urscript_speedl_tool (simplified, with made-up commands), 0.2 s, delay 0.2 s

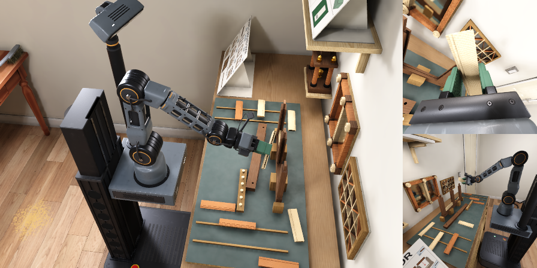R 204 1011 895, 94 23 -25, 4 -81 -59, 35. Base. Camera 1322, -2 72 70, 100 3 0

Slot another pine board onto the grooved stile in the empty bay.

speedl(in_tool([0.068, -0.082, 0.151, -0.24, 0.16, -0.93]), a=5)
rq_move(182)
set_base([0.000, 0.000, 0.00])
